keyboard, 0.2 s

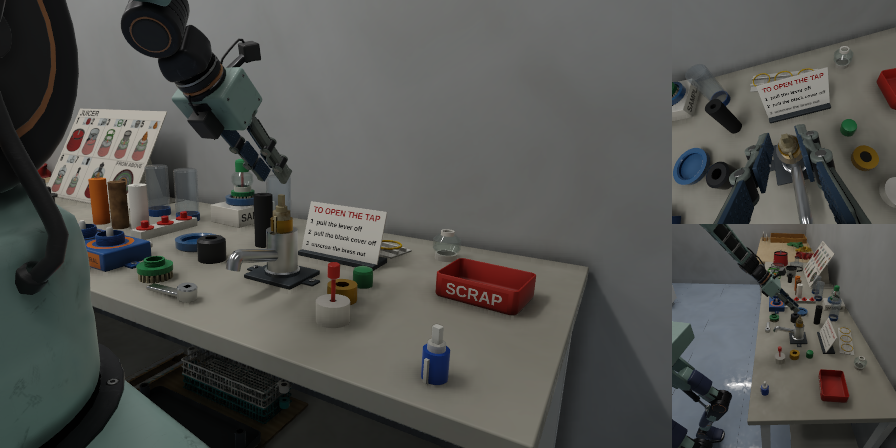R -104 106 766, 37 70 61, 86 0 -52, 32. Camera 299, 0 25 97, 100 -1 0

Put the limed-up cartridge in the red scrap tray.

> d2 f10 w6
